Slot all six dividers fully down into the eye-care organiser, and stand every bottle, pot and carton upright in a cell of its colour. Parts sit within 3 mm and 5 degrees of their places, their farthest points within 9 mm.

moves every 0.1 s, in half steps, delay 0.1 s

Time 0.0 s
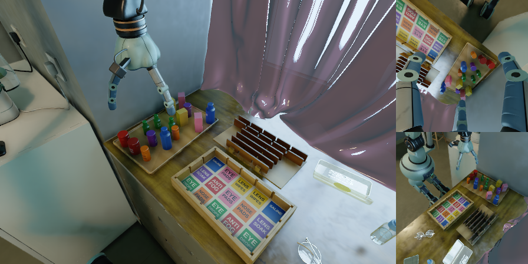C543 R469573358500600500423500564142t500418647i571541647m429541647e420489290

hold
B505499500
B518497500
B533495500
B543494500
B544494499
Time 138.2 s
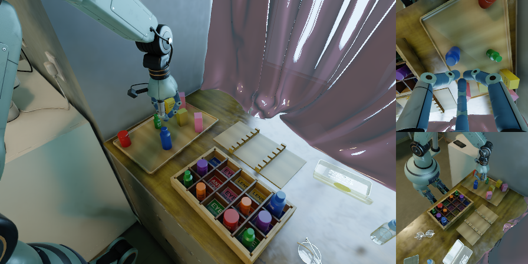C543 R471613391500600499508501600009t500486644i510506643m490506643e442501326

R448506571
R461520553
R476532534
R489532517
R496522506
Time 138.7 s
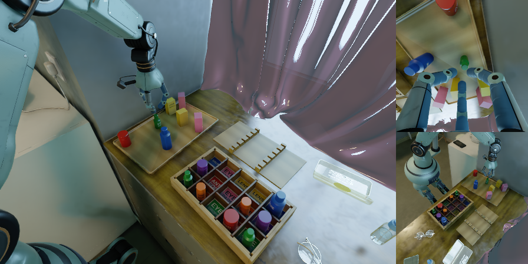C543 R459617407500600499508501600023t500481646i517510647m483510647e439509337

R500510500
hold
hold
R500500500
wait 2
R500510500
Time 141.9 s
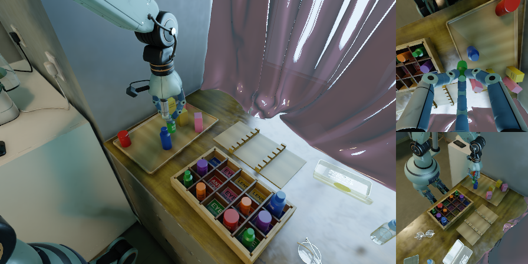C543 R480602372500600500505500600011t500486646i512507646m489507646e440492311

R554500402498498500500
R554500404498498500500
R556500404498496498500
R554502406
R550512409498498500500
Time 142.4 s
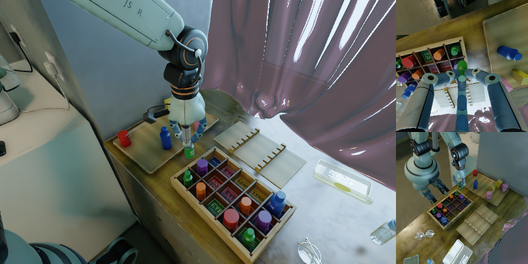C543 R495602346499600500503500600011t500486646i512507646m489507646e440489302

R548526411498498500500
R547542421
R540556431498498498500
R529550450
R514532473
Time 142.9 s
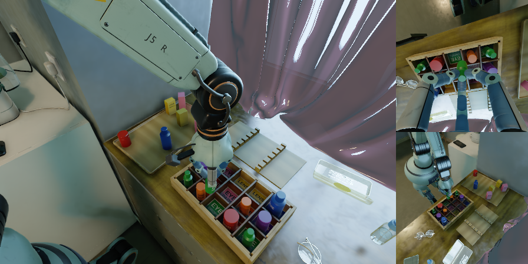C543 R507611323499600500501500600011t500486646i512507646m489507646e447491300

R505516490
R502506498
hold
hold
hold
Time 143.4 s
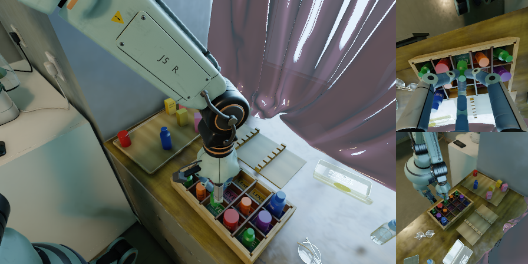C543 R510616319500600499500501600011t500486646i512507646m489507646e451492300

hold
R500510500
R500522500
R500534500500500502500
R502538500
R502534500
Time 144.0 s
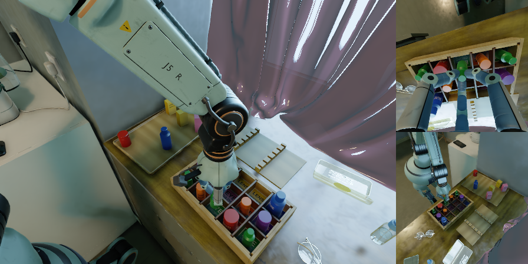C543 R510620319499600499500501600011t500486646i512507646m489507646e453494301

R500526500t500506498i492496497m508495496
R498518500t500502499i497499499m503498499
R500512500t500499500i501500500m499501500
Rt500497500i503501500m497502500
hold
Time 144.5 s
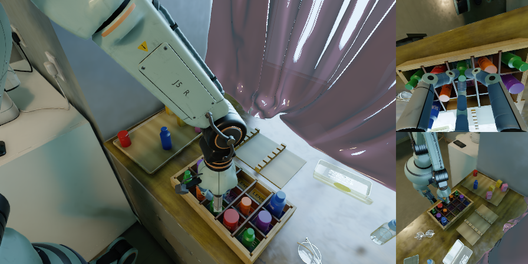C543 R510627319499600499500501600013t500485646i513507646m488507647e458497303

hold
Rt500499500i500501500m498501500
R500498500t500494500i504503500m495503500
R500484500t500487500i511507500m489506500
R498468502m490506500
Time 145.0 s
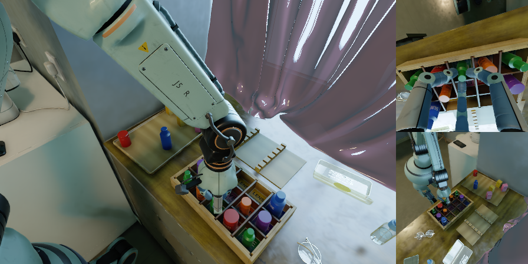C543 R510626319499600499500501600024t500480646i517510646m483510646e458497303

R489468509
R477476519t500497500
R458486539500498500500
R437496556
R422500567502496500500
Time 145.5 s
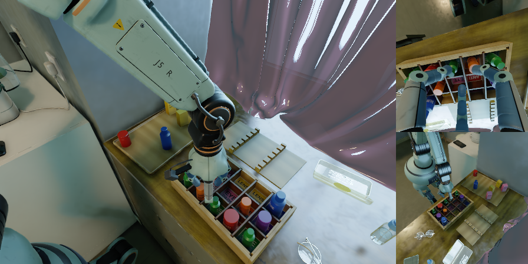C543 R503620326500600499500501600044t500470646i526515646m474515647e451493302

R418500569
R416500571500498502500
R417500573500498502500
R417500573502496502500
R416500571
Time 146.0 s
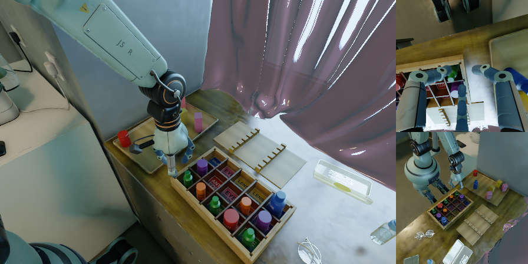C543 R480620345500600499497501600045t500469646i526515646m474515647e442491306

R416500571500498502500
R417500573500496502500
R417500573
R417500573502498502500
R417500573
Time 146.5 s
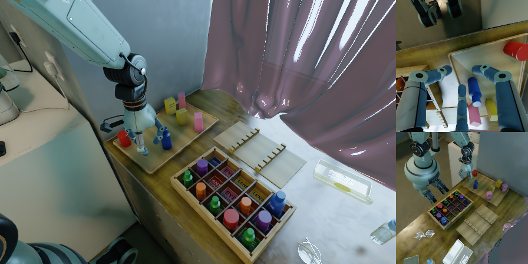C543 R455620366500600499494501600045t500469646i526515646m474515647e435492313

R415500574500498502500
R420500569500496502500
R430502563
R445504548502498500500
R464504532
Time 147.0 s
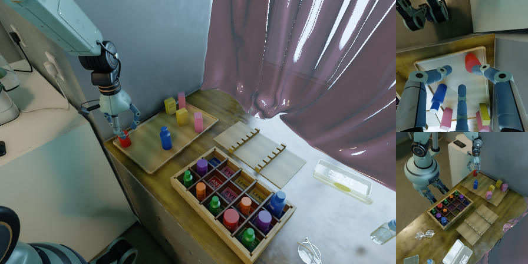C543 R436620382500600499492501600045t500469646i526515646m474515647e431495322

R481510517
R494514504500500502500
R500510500
hold
hold
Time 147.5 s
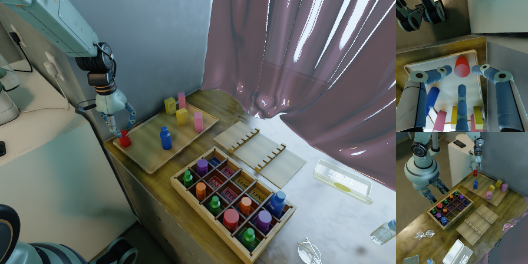C543 R432622385500600499492501600045t500469646i526515646m474515647e430497326

R500500500
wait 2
R500508500
R500518500
R500526500
R500530500t500504500i496498500m504497500
R500524500
